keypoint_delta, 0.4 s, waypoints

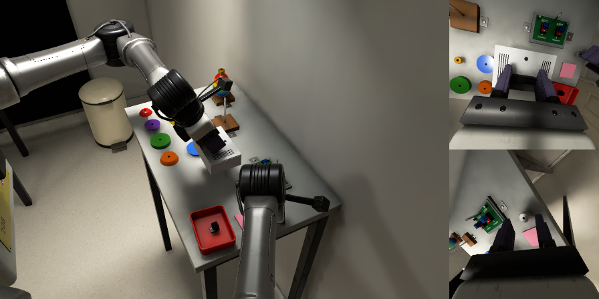R 106 632 460, 24 91 35, -3 37 -93, 40. L -33 554 603, 42 88 21, 43 0 -90, 43. Base. Camera 684, 0 70 72, 100 1 0

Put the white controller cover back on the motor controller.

R500500500 L616503490495500508504500491 B500500500
